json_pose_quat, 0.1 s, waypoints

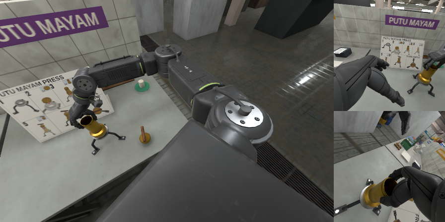R 515 5 197, 0 -2 -100, 19 98 -2, 43, tips 12 14 104, 20 69 105, 5 70 105, -8 36 47, -19 35 42. L 441 272 281, 6 -71 -71, -100 -9 0, 81, tips 13 10 103, 18 -89 104, 3 -90 105, -11 -90 102, -24 -88 86. Base. Camera 101 -51 629, 38 -42 -82, -74 -68 0
{"right": {"position": [0.515, 0.005, 0.197], "rotation": [0.003, 0.094, 0.995, -0.010], "gripper": 0.043, "thumb": [0.012, 0.014, 0.104], "index": [0.020, 0.069, 0.105], "middle": [0.005, 0.070, 0.105], "ring": [-0.008, 0.036, 0.047], "little": [-0.019, 0.035, 0.042]}, "left": {"position": [0.441, 0.272, 0.281], "rotation": [0.260, 0.682, -0.623, 0.281], "gripper": 0.081, "thumb": [0.013, 0.010, 0.103], "index": [0.018, -0.089, 0.104], "middle": [0.003, -0.090, 0.105], "ring": [-0.011, -0.090, 0.102], "little": [-0.024, -0.088, 0.086]}, "base": [0.000, 0.000, 0.000]}

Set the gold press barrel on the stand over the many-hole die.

{"right": {"position": [0.512, 0.007, 0.197], "rotation": [0.001, 0.400, 0.917, -0.003], "gripper": 0.029, "thumb": [0.014, 0.045, 0.095], "index": [0.018, 0.053, 0.103], "middle": [0.005, 0.053, 0.101], "little": [-0.018, 0.035, 0.042]}, "left": {"position": [0.442, 0.272, 0.281]}, "base": [0.000, 0.000, -0.001]}
